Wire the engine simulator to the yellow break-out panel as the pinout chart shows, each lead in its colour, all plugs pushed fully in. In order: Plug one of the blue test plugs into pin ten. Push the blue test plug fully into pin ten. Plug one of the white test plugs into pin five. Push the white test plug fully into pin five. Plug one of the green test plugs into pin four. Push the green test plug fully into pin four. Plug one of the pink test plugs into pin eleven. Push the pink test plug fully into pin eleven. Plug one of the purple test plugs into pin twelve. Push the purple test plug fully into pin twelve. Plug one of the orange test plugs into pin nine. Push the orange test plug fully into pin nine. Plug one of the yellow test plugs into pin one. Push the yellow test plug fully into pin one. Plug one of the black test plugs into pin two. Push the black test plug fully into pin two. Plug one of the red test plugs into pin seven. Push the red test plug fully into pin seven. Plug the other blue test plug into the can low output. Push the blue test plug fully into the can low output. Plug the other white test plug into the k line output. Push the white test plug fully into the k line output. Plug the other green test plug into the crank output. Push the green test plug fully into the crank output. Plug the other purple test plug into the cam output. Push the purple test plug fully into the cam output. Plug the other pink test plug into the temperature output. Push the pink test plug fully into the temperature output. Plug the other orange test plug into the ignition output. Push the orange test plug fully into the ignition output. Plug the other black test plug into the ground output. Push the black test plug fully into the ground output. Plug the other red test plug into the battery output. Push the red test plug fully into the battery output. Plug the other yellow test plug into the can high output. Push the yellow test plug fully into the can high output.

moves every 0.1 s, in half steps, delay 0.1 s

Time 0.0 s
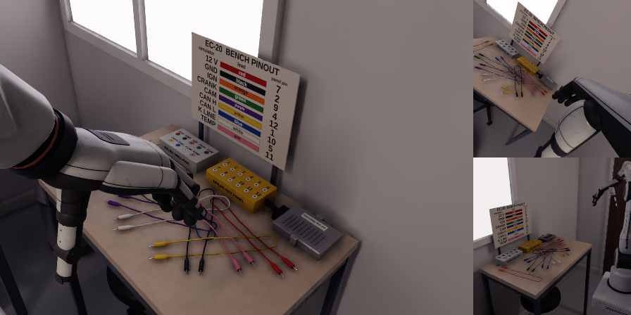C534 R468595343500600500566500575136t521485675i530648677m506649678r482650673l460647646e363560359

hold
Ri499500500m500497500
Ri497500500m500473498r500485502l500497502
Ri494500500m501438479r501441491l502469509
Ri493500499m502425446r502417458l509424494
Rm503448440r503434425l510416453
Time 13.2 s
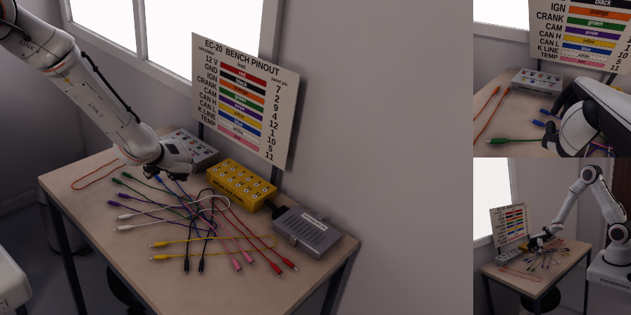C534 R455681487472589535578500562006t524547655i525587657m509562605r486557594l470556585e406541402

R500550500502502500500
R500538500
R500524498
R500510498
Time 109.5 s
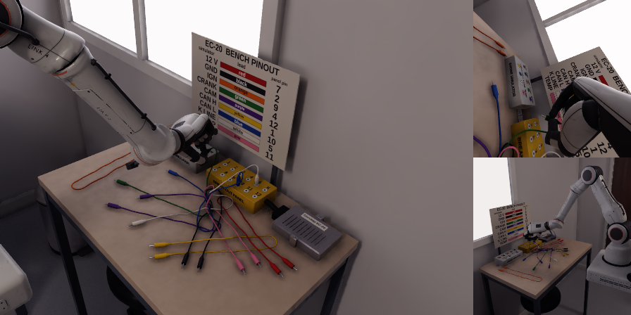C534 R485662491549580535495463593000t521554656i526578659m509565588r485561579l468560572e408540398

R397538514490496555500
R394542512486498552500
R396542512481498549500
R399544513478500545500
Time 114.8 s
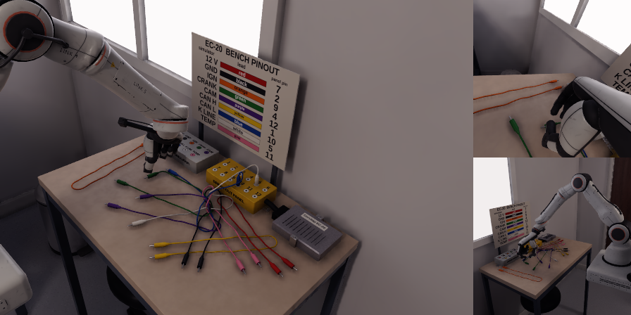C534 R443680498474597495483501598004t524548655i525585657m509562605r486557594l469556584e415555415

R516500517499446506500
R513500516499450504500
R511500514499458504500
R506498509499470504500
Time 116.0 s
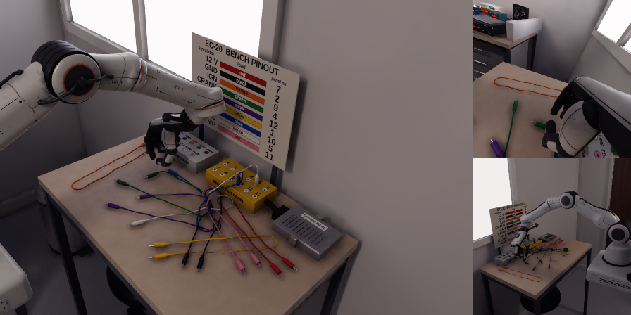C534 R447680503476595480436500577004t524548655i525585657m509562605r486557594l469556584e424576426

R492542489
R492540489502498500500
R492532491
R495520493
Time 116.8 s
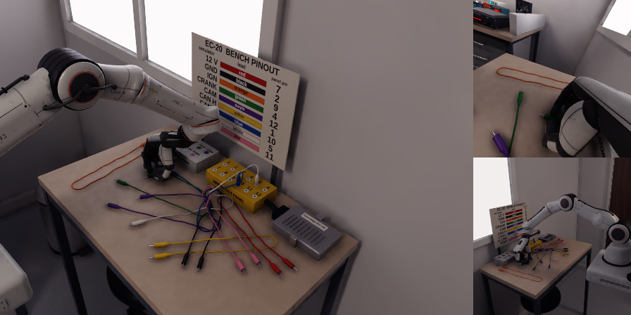C534 R445693500476595480435500576004t524548654i526585657m509562605r486557594l469556584e425580427

R500504498
Rt499504500i500495500
hold
hold
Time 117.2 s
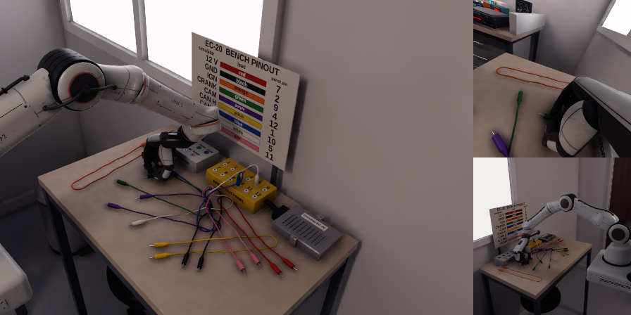C534 R445693501477595480435500576000t525551654i526581656m509561605r486557594l469556584e425580427

Rt500498501i500500501
Rt501507497i502492496m500500498r500500498l501500499
Rt502516492i503483491m500500495r500500496l501500496
Rt503523487i505478486r500500496
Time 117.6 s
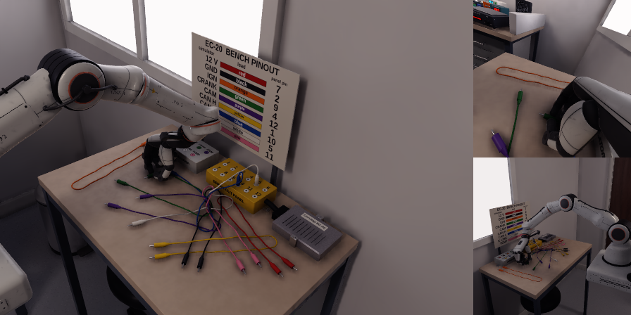C534 R445693501477595480435500576000t525553653i526579655m509561603r486557592l470556583e425580427

Rt502519490i504482489m500500495r500500496l501501496
Rt502520490i504482490m500500495r500500496l501501497
Rm500500496r500500496l500501497
Rm500500496r499501496l500501497
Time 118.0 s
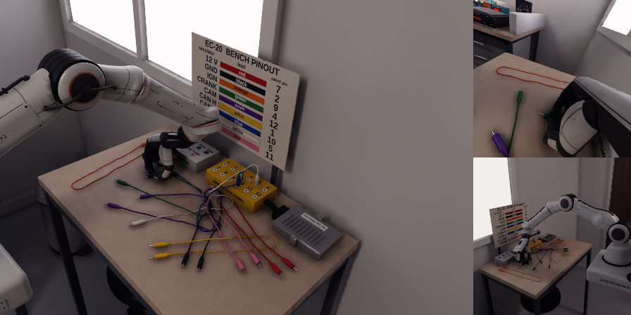C534 R445693501477595480435500576000t525553653i526578655m509562597r486557587l470557578e425580427

Rt502520490m500500496r499501496l500501497
hold
Rm500501497r500502498l500501498
hold
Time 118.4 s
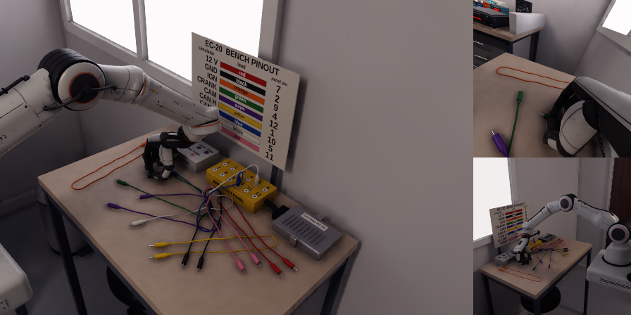C534 R445693501477595480435500576000t525553653i526578655m509562592r486558582l469559575e425580427

hold
R498494498m500501499r499502499
R500486498502502500500
R507468495510504500500r500501499l500500499
R517452491520508500500t502516491i503485491m500501498r500501498l500500498
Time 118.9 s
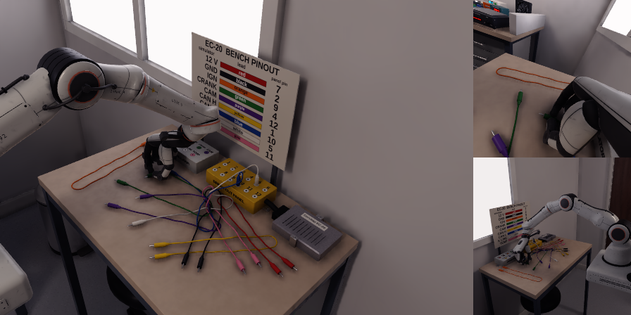C534 R445692501476595482436499577000t525554654i526578656m509563590r485560581l469559574e425577426

R528442484531514500500t501512494i502489494m500501497r500501497l500501497
R535440481538518499500t502514493i503487493m500501499l500501499
R543440478546522495500t501511494i502489494
R544448475548526493500t502514493i503487493
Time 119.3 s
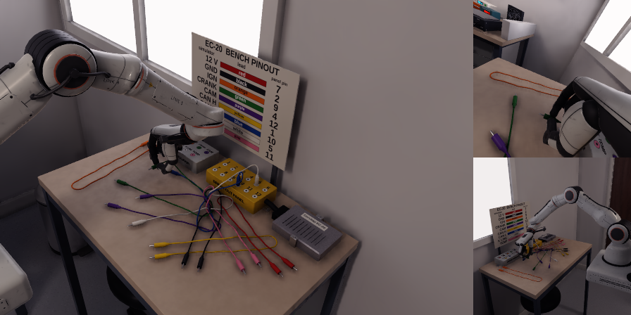C534 R451681500477597504443483581000t525553654i526579656m509564588r486561579l468560571e425567417

R546456477546528487500t502516491i502484491
R547464479541530482500t503519490i503482489m500499500l501499500
R547466481536532477500t503521488i504480488
R547466481533534471500t504523487i505478486r500500501
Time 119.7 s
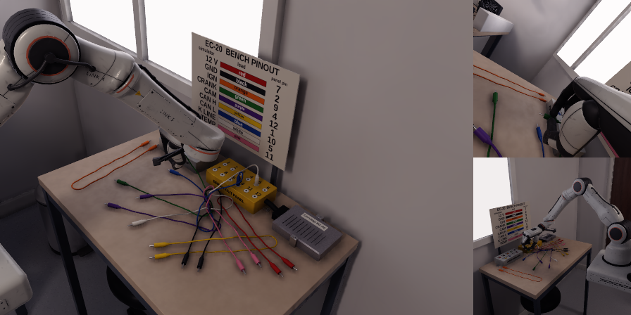C534 R464670497494590544459458581000t525554654i526578656m509564589r486561579l468560572e423553402

R546464483528534464500
R546466485521534459500
R549470489512534457500
R553476490505534454500
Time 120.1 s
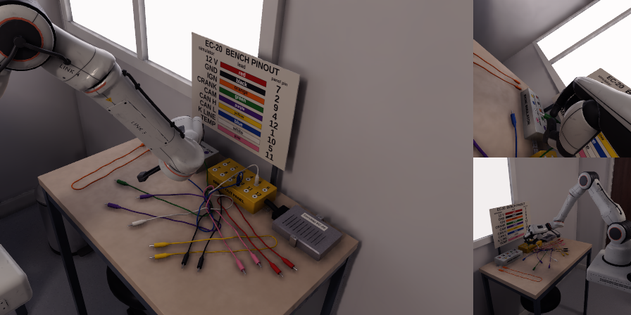C534 R475662494525578557467451581000t525554654i526578656m509564588r486561579l469559572e418547398

R555482491497532452500
R557490491491532453500
R562494492485532454500
R566500493479532455500
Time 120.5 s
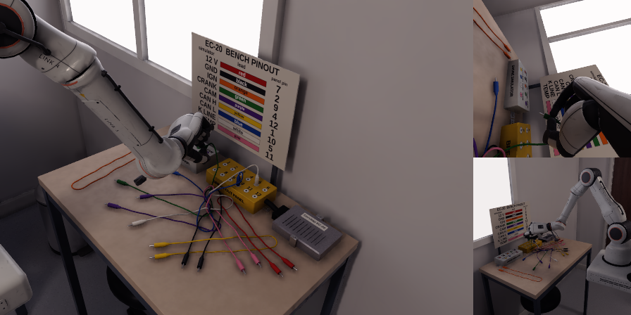C534 R490658492562563546473462588000t525554654i526578656m509564588r486561579l469559572e413543398

R568502495474530458500
R568504495472530461500
R569506497474526468500
R569512497477522474500
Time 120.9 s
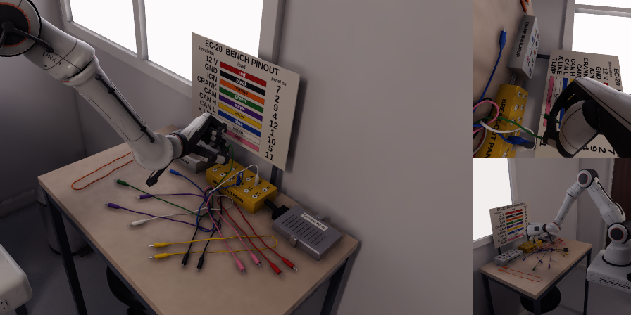C534 R508658488588544516488487599000t525554654i526578656m509564588r486561580l469559572e412547406

R559514499484516481500
R545518500491512487500t503525486i505476485
R529514503497506493500
R515510503499502496500
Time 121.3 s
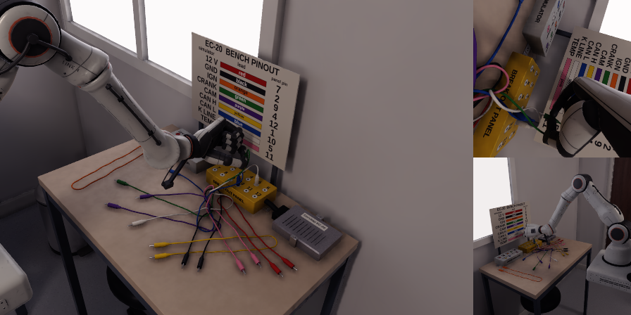C534 R520661487594535502498498600000t525554654i526578656m509564588r486561580l469559572e416552410

R505502503t503524487i505477486r499500499
Rt502520490i504481489m500501499r499501498l500501499
Rt501516492i503484491m500501497r500501497
Rt501512495i502488494m500501498r500501498
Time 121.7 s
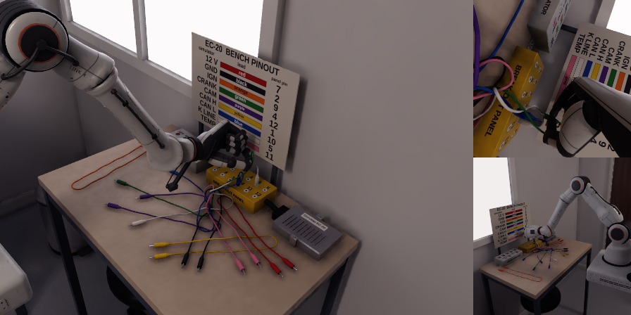C534 R522662487594534501499499600000t525554654i526578657m509564588r485561579l468560571e417554412

R500500500t501512494m500500501r500501500
Rr500500501l501500501
hold
hold
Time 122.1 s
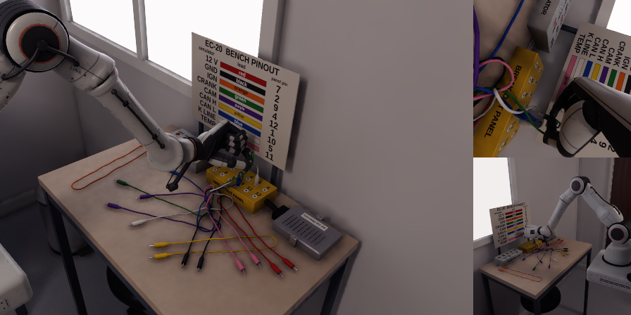C534 R522663487594533501499499600000t525554655i526578657m509565588r486562578l468560571e417554412

R497506496500496498500
R495518497499492494500
R495532497498490492500
R495536497501492494500
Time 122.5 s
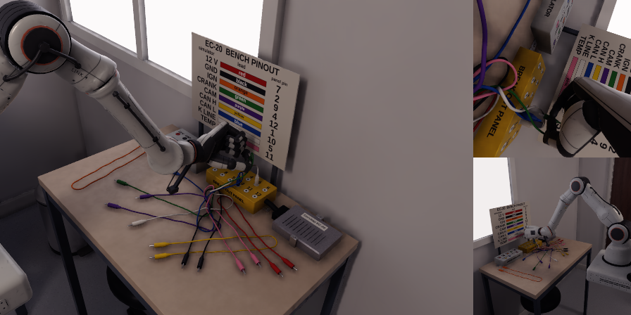C534 R522665487595531504496500600000t525554655i526578657m509565588r486562579l468560571e420557413

R498528498
R500518498500498498500
R500512498i503487493m500499501l501499501
R497508496t502513494
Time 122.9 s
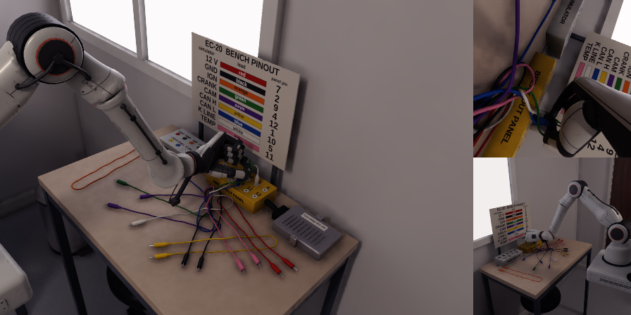C534 R522671487596529507493500600000t524554655i526578657m509565588r486562579l468560571e423561414

R498508498t502512494
R498508498
R500508498
R500510498t502515492i501485491
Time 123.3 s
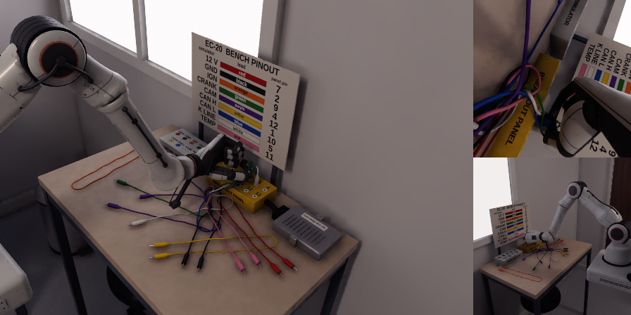C534 R522672487596528507492500600000t524553655i528578657m509564589r486562579l469559572e423562414

R500512498t503518491i502483490
R498510500t504520489i504480488
R496512499t505523488i505478486
R493512495t506525486i505476484
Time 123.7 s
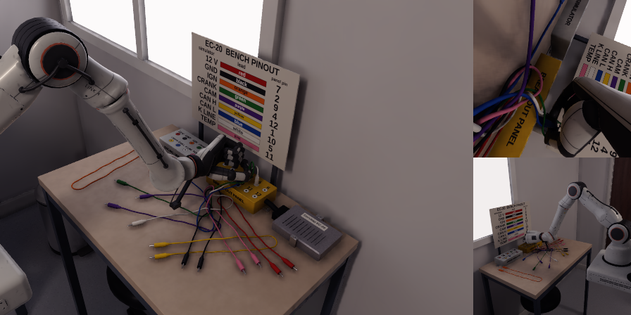C534 R522673488596528507492500600000t522554654i527578657m509564589r486562579l469559572e423562415

R495512493t507526485i505474482
R498512492
R499512494
R497512496
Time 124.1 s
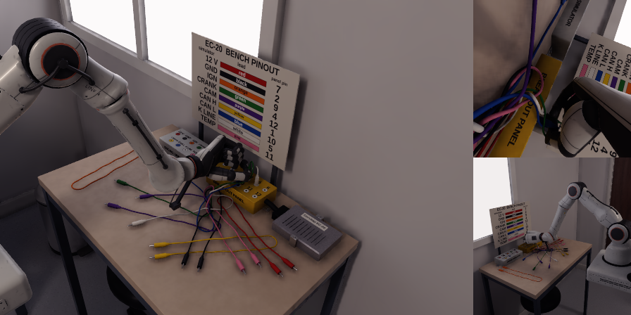C534 R522673487596528508492500600000t521554654i526578658m509564589r486562579l469559572e424562415

hold
hold
hold
hold
R497512496
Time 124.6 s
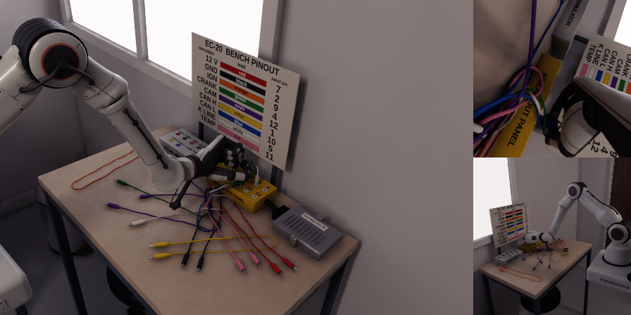C534 R522673488596528508492500600000t521554654i526578658m509564589r486562579l469559572e423562415

hold
hold
hold
hold
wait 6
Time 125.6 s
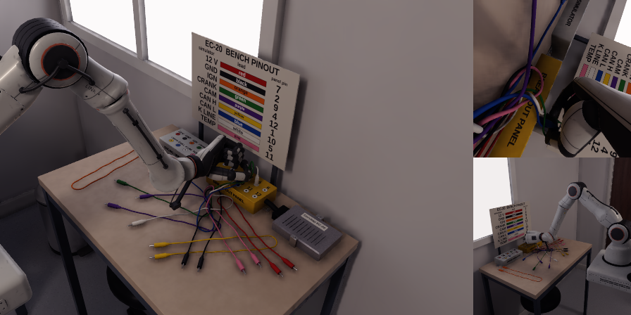C534 R522673488596528508492500600000t521554654i526579658m509564589r486562579l469559572e423562415

hold
hold
hold
hold
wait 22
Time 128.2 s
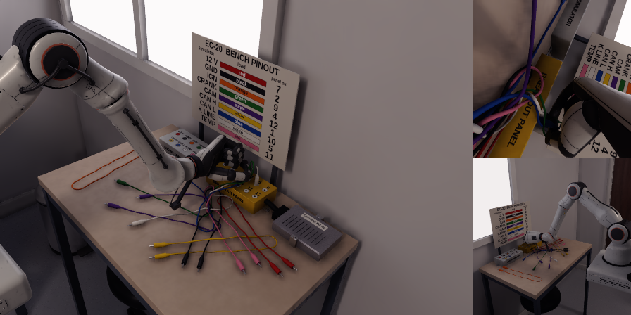C534 R522673488596528508492500600000t521555654i526579658m509564589r486562579l469559572e424562415

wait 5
R497504496
R500498498
R500494500
hold
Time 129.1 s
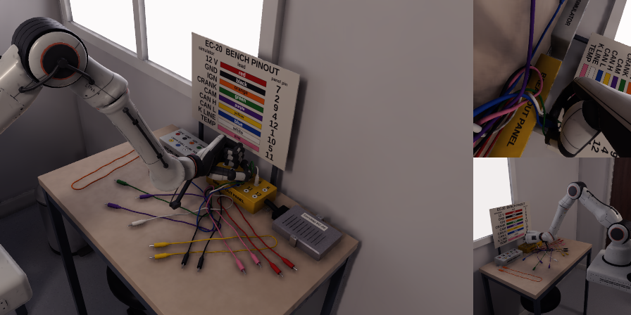C534 R522673488595529507492500600000t522554654i527579658m509564589r486562579l469559572e423562414

R498494498
Rt505522488i504477485m500501499
Rt505518491i504481488m500501497r499501498l500501499
Rt504514493i502485491l500501498
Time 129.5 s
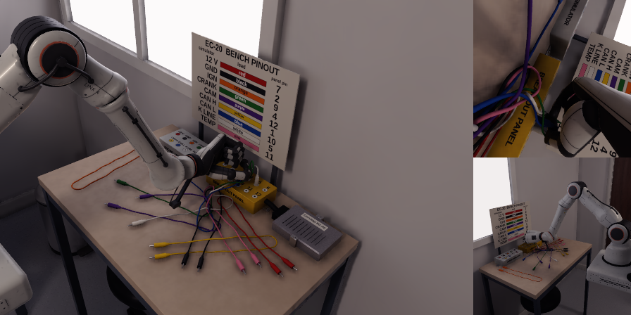C534 R522672488595529507492500600000t522554654i526579658m509565588r486562579l468560572e423561414

Rt504512494i503486492m500500499l500501499
Rm500500501r500500501l501500501
hold
R500498500m500500502l501499501
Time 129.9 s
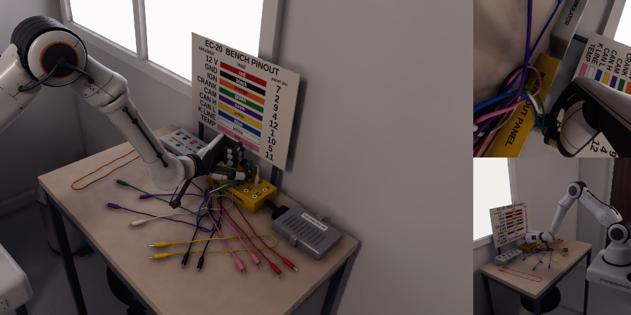C534 R522672488596529507492500600000t523554654i526578658m509565587r485562579l468560571e423561414

hold
R500498500
R502498502
hold
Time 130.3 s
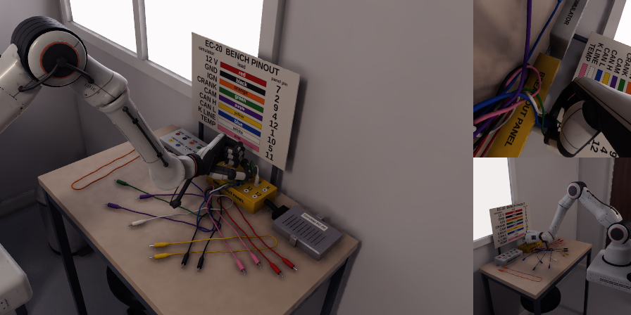C534 R522672488596529507492500600000t523554654i526578658m509565588r485562579l468560572e423562414

R500502500
R500504498
R500504498
R500504498
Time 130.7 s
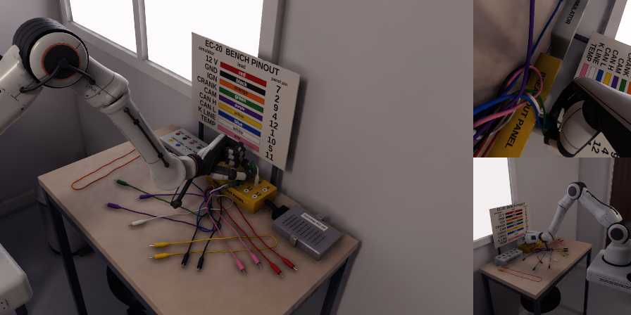C534 R522673488596529507492500600000t523554654i526578658m509565588r485562579l468560572e423562415

Rt503514494r500499500
R496502501t504517492i503483490l501500501
R496502499t505519490i504481488
R495504497t505522488i503478486
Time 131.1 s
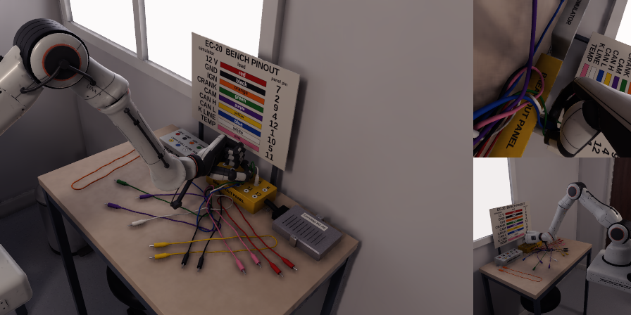C534 R522674488596529507492500600000t522554655i527578658m509565588r486561579l468560572e423563415

R499504494t505525486i504476484
Rt506527485i506474482
Rm500499500
R498502498
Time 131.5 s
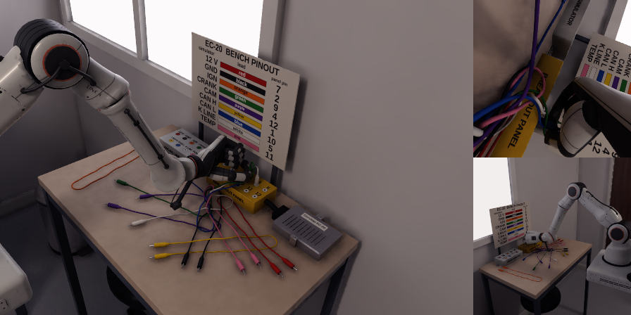C534 R522674488596529507492500600000t522554655i526578658m509564589r486561579l468560572e424563415

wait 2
R500504498
R502506498
R500508500
R496510501
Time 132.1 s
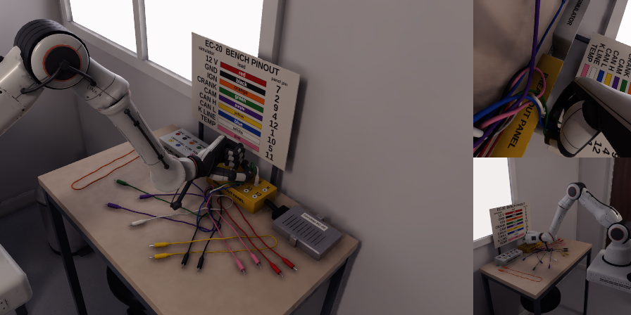C534 R522674488596529507492500600000t522554655i526578658m509564588r486561579l468560572e424563415

R493512497
R493512495500500500500
R497514493
hold
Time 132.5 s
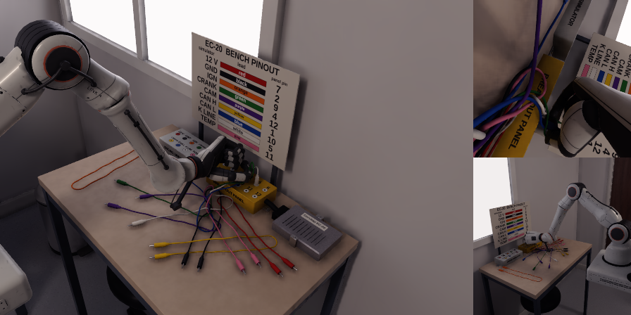C534 R522674488596528507492500600000t521555655i526578658m509564588r486561579l468560572e424564415

hold
R498508498
hold
hold
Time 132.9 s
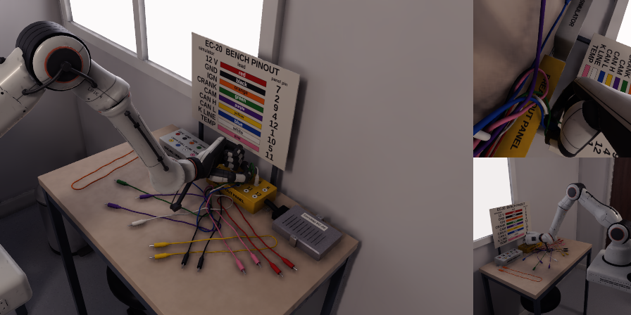C534 R522675488596528507492500600000t521555655i526578658m509564588r486561579l468560572e424564415

R500504498500500500500t507524486i506476483m500500502r500500501l501499501
R500500498t505513493i503487491m500499507r500497504l502497503
R500498500t503500499i500500497m500499508r500499507l501498506
R500496500500500502500t503495500i500505498m499499508r500498508l501498507
R502488500500500512500t503495500i499506499r500499505
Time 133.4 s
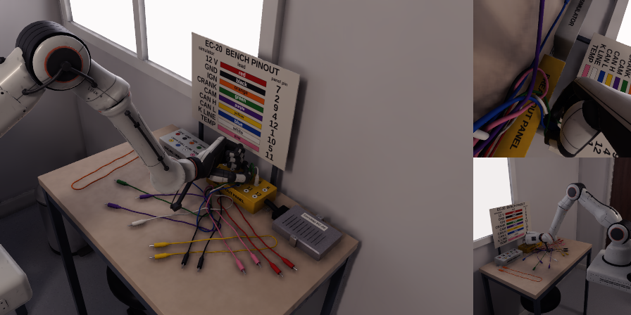C534 R522675488596528507492500600000t522553654i526579657m509563596r486559585l469557577e424564415

R506476499499500525500t502495500m500500503r500500503
R508470498498500531500t501497500m500500503r500500503l500500502
R506474497498500531500t500500501i500500501m500500503r500500503l500500502
R504484497499500518500i500499500m500500503r500500503l500500503
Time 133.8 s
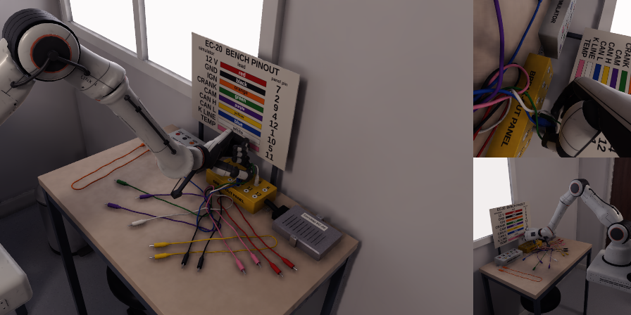C534 R523672488589545507492500600004t525548654i525585656m509562601r486558591l469556582e422558411

Rt499501500m500500503r500499502
R498500498500500502500m500500503r500499502l501500502
Rt499503500i500497500
Rt500505500i501495500
R500498498i500495500
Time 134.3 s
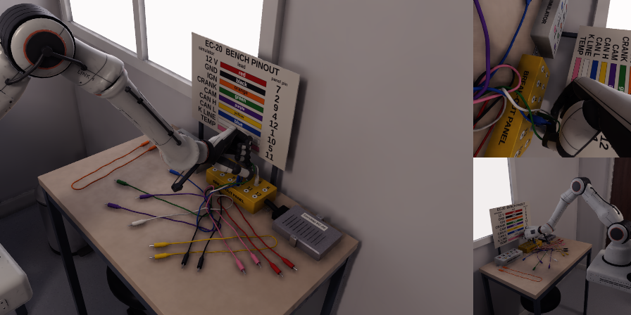C534 R523671488586550507492500600001t524550655i525583657m509562605r486557594l470556585e421555409

Rt500504500i500495500
Rt500503500i501495500
Rt500499499i501494499
Rt500498499i500497499
